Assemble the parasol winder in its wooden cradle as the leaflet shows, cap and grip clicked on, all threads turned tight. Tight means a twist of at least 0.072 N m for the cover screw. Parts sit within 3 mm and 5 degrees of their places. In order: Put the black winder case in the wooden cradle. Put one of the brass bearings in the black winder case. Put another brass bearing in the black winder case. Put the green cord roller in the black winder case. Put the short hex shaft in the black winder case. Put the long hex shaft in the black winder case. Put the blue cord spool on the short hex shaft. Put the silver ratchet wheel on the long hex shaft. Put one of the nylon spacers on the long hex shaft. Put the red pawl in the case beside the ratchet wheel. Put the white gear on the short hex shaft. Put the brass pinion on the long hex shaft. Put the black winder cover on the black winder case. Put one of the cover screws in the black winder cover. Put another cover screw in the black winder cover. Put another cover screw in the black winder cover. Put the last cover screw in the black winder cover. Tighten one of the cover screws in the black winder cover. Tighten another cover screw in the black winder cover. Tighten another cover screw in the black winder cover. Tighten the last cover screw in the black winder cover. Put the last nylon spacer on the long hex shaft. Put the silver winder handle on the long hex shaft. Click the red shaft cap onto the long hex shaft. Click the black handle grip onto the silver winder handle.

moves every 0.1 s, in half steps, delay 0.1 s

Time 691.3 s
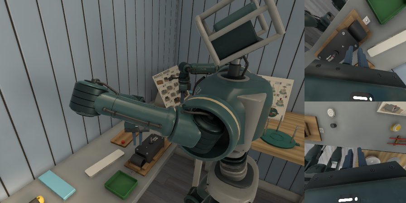C526 R544619501500600500522500597015e617570518 L480636419500600500401500487015e454547357

L509500495500392500500
L507500495500392500500
L507500495500390500500
L507500495500390500500e505488505
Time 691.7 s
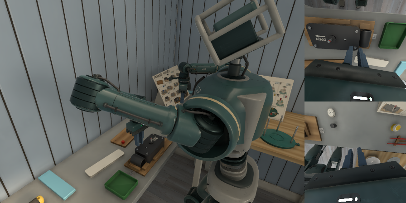C526 R544619501500600500522500597015e617570518 L482635418500600500440500420015e455545357

L509500495500392500500
L509500495500392500500
L509500495500392500500e505488505
L507500495500390500500e507486507
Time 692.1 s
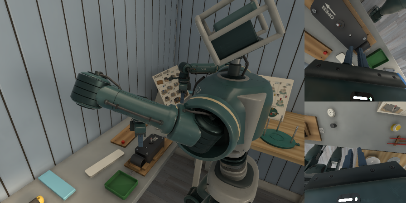C526 R544619501500600500522500597015e617570518 L484635417500600500516500401015e456543358

L509500495500392500500
L509500495500392500500
L507500495500392500500e505486505
L507500495500390500500
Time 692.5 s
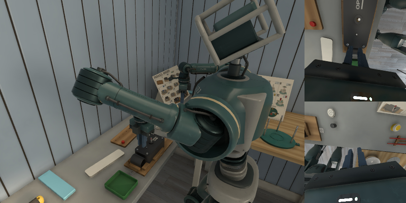C526 R544619501500600500522500597015e617570518 L486635416500600500582500443015e457540359

L509500495500390500500
L509500493500392502500
L509500493500390502500e500500500
L509500495500390500500e497510495
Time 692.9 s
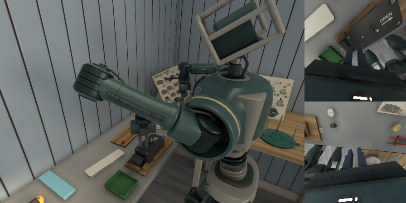C526 R544619501500600500522500597015e617570518 L487635415500600500598500520015e458538360

L507500495500390500500e498504498
L507500495500392500500
L509500495500392500500
L509500495500392500500e507488507
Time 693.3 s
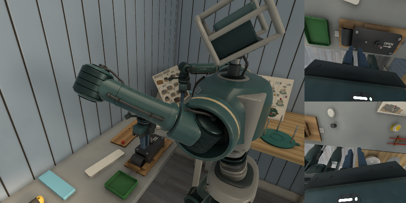C526 R544619501500600500522500597015e617570518 L489635414500600500553500585015e458538360

L509500495500390500500e507484507
L509502495500394500500e507488507
L507506495500404500500
L507512497500418500500
